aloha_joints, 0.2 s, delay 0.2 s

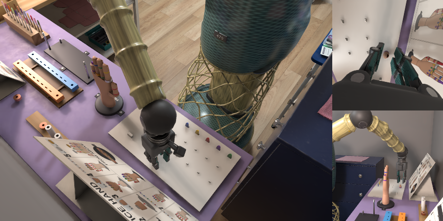R joints 120 6 55 94 -58 -61 -11, 708 143 887, 0 0 -100, 99 -15 0, 30. Torso joints 552. Camera 952 375 1628, -44 -37 -82, -67 74 2
[2.091, 0.105, 0.954, 1.644, -1.017, -1.056, -0.193, 0.27, 0.552]

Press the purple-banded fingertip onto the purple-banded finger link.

[2.075, 0.108, 0.959, 1.647, -1.037, -1.055, -0.280, 0.27, 0.552]
